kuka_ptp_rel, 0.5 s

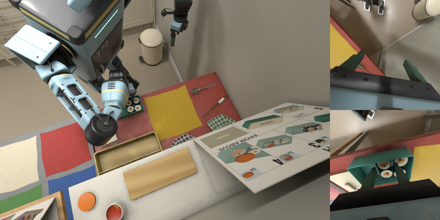R joints 98 28 -124 140 -128 87 -17, 252 -159 58, 18 -17 -97, 68 73 0, 48. L joints -22 134 29 130 109 -56 59, 358 267 232, 0 -1 -100, 1 100 -1, 110. Torso joints 483. Base. Camera 578 -406 964, -11 31 -94, 90 44 4

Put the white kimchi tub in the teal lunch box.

R: PTP_REL {A1 5.27, A2 3.78, A3 3.18, A4 1.10, A5 5.93, A6 -0.76, A7 -4.99}
R: GRIP(55.3)
